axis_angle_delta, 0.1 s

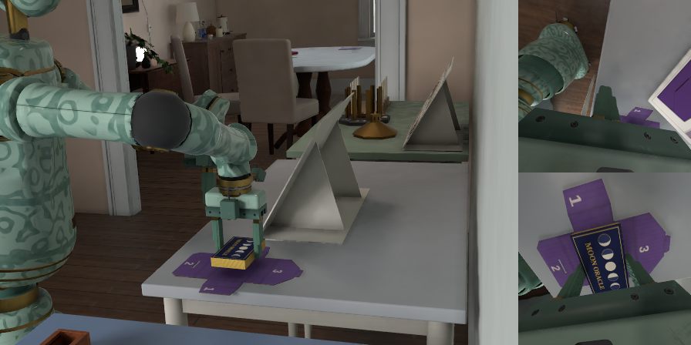R 485 -179 40, 0 0 -100, 88 -48 0, 69. L 453 86 71, -12 -22 -97, 89 -46 0, 0. Base. Camera 331 -1435 530, 15 95 -26, 98 -17 -5

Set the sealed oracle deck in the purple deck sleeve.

right position: 0.5 0.3 0.0; gripper: 6.0
left position: 0.1 0.0 0.0
base: -0.4 -0.3 0.0
